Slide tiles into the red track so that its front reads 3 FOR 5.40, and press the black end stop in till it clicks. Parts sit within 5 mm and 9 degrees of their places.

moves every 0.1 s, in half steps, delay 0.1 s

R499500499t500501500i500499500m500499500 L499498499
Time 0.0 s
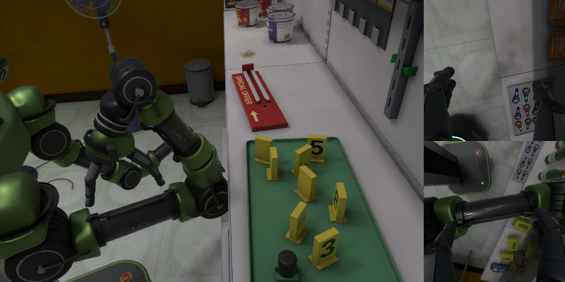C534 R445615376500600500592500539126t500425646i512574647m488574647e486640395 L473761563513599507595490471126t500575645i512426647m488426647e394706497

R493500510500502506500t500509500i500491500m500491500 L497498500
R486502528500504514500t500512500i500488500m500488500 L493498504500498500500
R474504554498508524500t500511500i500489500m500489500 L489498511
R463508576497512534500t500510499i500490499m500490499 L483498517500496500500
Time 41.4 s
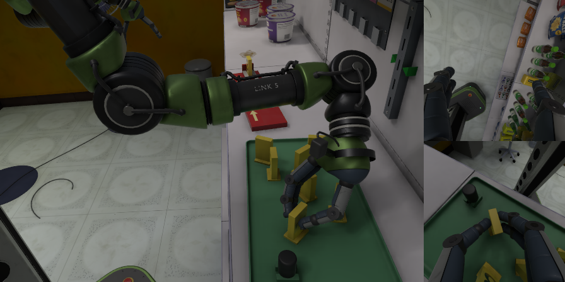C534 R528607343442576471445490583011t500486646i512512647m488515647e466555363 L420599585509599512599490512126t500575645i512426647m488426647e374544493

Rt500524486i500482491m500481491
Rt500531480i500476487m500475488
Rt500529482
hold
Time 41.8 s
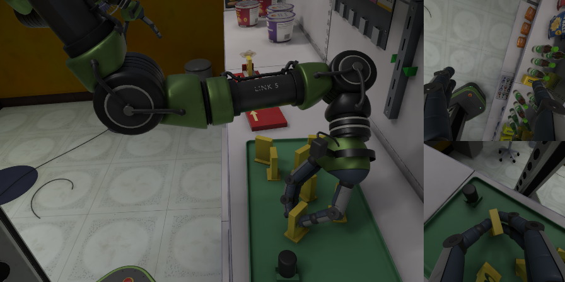C534 R528607343442576471445490583006t500489644i512512646m488513646e466555363 L420599585509599512599490512126t500575645i512426647m488426647e374544493

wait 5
R497480497501502496500
R497464497504504487500
R497456497507508476500
R494456497509512466500
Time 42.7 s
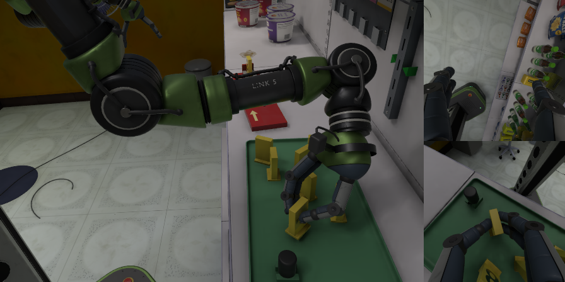C534 R528603343446580474446491584006t500489644i512512646m488513646e463556362 L420599585509599512599490512126t500575645i512426647m488426647e374544493

R494456497512516461500t500527484i500475487
R493456499513518459500
R494456503515520458500
R494456508517520458500
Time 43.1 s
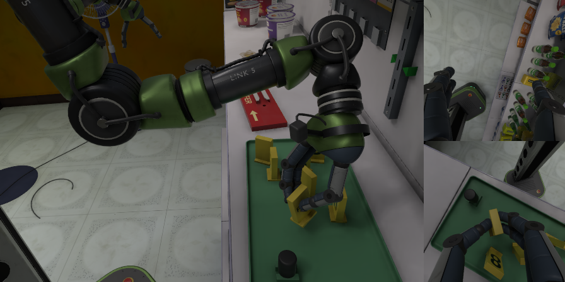C534 R528596343465592484453497588006t500489644i512512646m488513646e455558360 L420599585509599512599490512126t500575645i512426647m488426647e374544493

R496458518519520459500
R494462528520518461500
R495470541523518463500
R495480552527518465500
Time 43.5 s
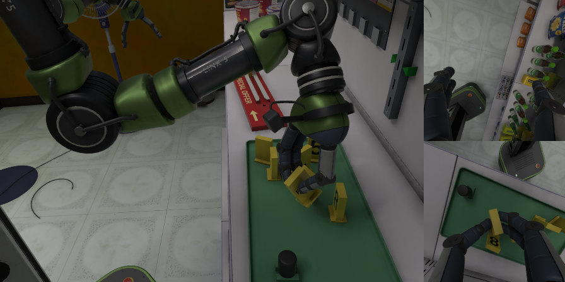C534 R528590348486599498462497593006t500489644i512512646m488513646e447560359 L420599585509599512599490512126t500575645i512426647m488426647e374544493

R495486561531522469500
R495490564534522472500
R497492565534524475500
R497494565536526479500
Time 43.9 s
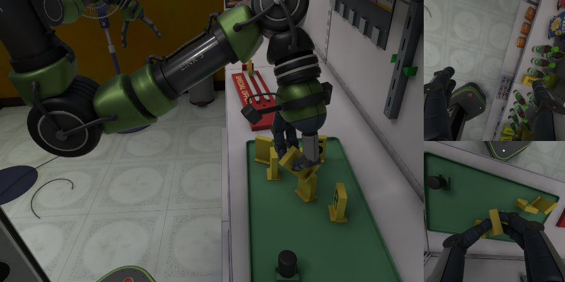C534 R528588361507598519474483595006t500489644i512512646m488513646e440560359 L420599585509599512599490512126t500575645i512426647m488426647e374544493

R498494564537526481500
R497494562538528485500
R497494562538528488500
R497496562538530490500
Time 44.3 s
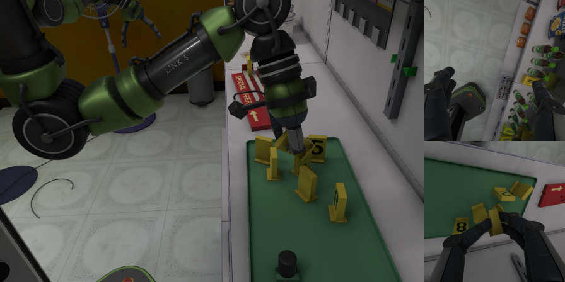C534 R528587372520591537487464593006t500489644i512512646m488513646e435561359 L420599585509599512599490512126t500575645i512426647m488426647e374544493

R498496564538530493500
R498496564538530496500
R497498565538530499500
R497498565540530503500
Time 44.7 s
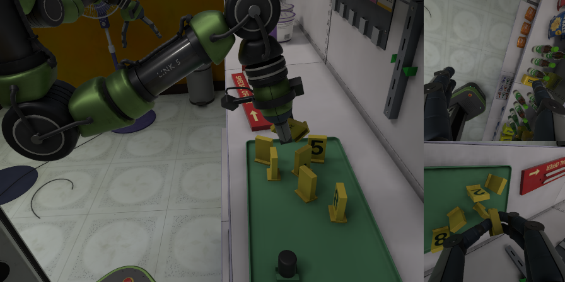C534 R528586382529582550500448585006t500489644i512512646m488513646e431561358 L420599585509599512599490512126t500575645i512426647m488426647e374544493

R498498564540530506500
R498498564538532507500
R499500565537532512500i500474486m500477489
R499502565537530514500
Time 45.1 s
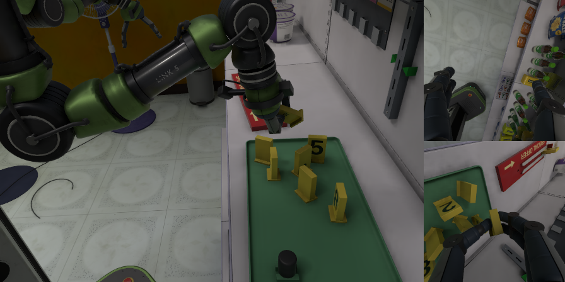C534 R528586394536571561517431570006t500489644i512512646m488513646e430561358 L420599585509599512599490512126t500575645i512426647m488426647e374544493

R499502565535530519500
R498502566534528520500
R498502566531528523500
R499502568531528526500
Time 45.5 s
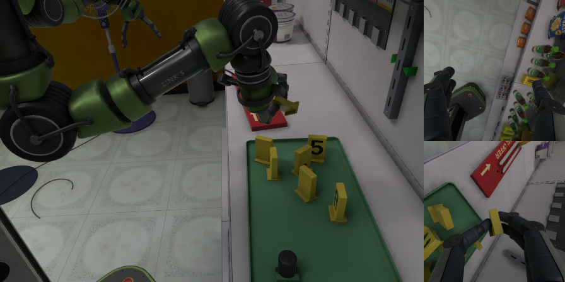C534 R528586406540562567536422551006t500489644i512512646m488513646e431561358 L420599585509599512599490512126t500575645i512426647m488426647e374544493

R499502568528528529500
R499504571528528531500
R499506571525526534500
R499506571524524536500
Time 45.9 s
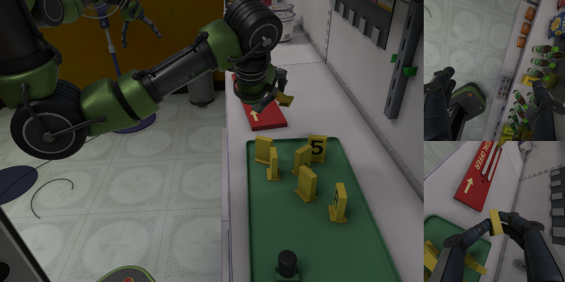C534 R528587420540558570559425528006t500489644i512512646m488513646e435561359 L420599585509599512599490512126t500575645i512426647m488426647e374544493

R499504571521524536500
R499504574518522538500
R501504575515522541500
R501506575514520543500
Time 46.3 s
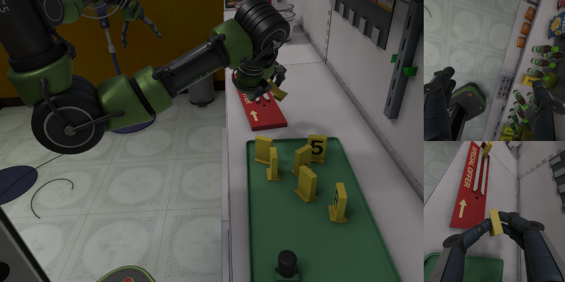C534 R528588431537560571576436514006t500489644i512512646m488513646e442560362 L420599585509599512599490512126t500575645i512426647m488426647e374544493

R501508575511520543500t500526485i500474485
R502510574507518544500
R502518565502516545500
R501530555501514547500
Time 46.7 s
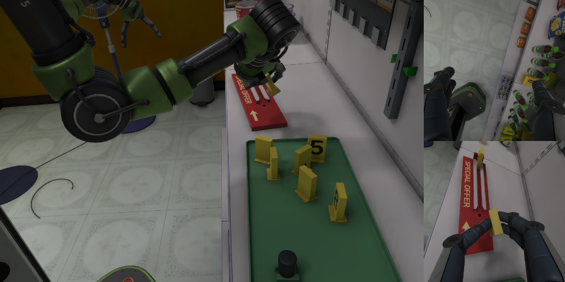C534 R528590444529565570590457502006t500489644i512511646m488513646e451558367 L420599585509599512599490512126t500575645i512426647m488426647e374544493

R501542538497516545500
R500548523495516544500
R501548510493514538500
R501544501493512530500
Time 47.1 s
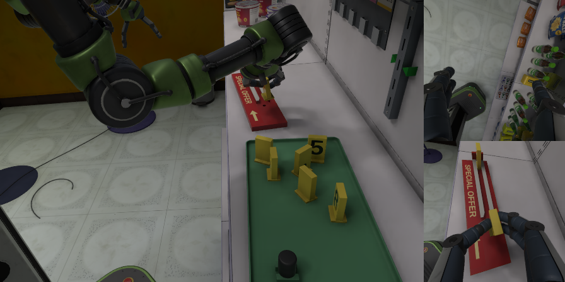C534 R528598449517573566598481494006t500489644i512511646m488513646e459556372 L420599585509599512599490512126t500575645i512426647m488426647e374544493

R500528497
hold
R497504497500500503500
R499500499
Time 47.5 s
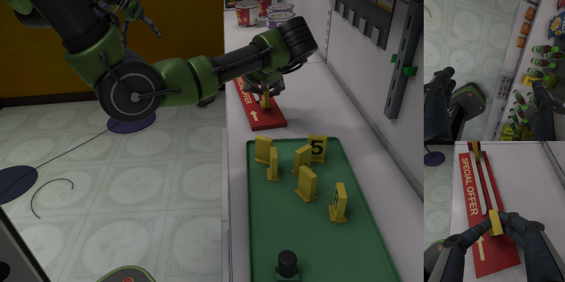C534 R528602449514576564599489492006t500489644i512511646m488513646e461555373 L420599585509599512599490512126t500575645i512426647m488426647e374544493

hold
hold
R500508500
R501516504499500501500
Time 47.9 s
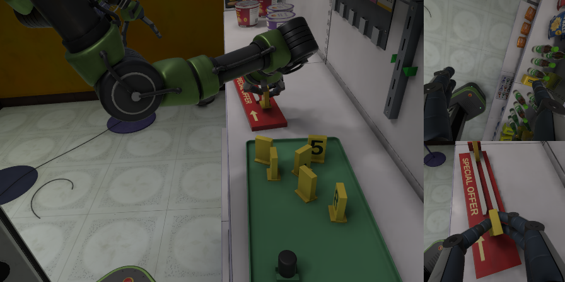C534 R528602449513576564599489492006t500489644i512511646m488513646e461555373 L420599585509599512599490512126t500575645i512426647m488426647e374544493

R500518511
R500514517
R498508521
R497506525
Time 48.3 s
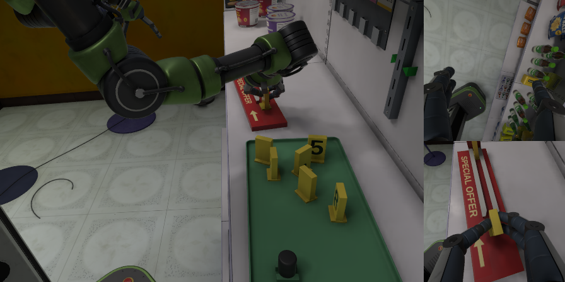C534 R529605452513576564599490492006t500489644i512511646m488513646e463554374 L420599585509599512599490512126t500575645i512426647m488426647e374544493

R496504530
R496504530
R496502530
R497502525
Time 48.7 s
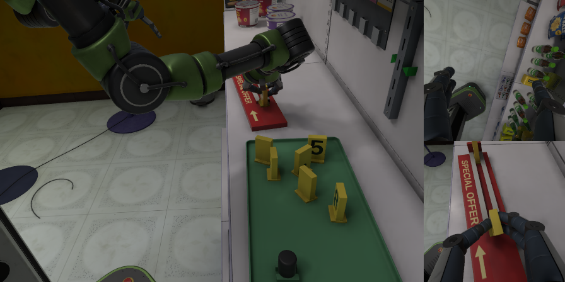C534 R528605457513576564599490492006t500489644i512511646m488513646e464553376 L420599585509599512599490512126t500575645i512426647m488426647e374544493

R496502518
hold
hold
hold
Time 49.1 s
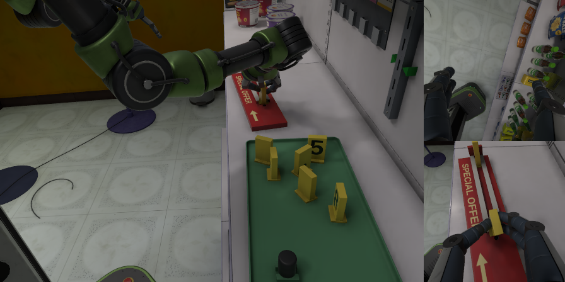C534 R528605460513576564599490492006t500489644i512511646m488513646e464553378 L420599585509599512599490512126t500575645i512426647m488426647e374544493

hold
R497502514
R495502532
R492502561500502500500
R491502582
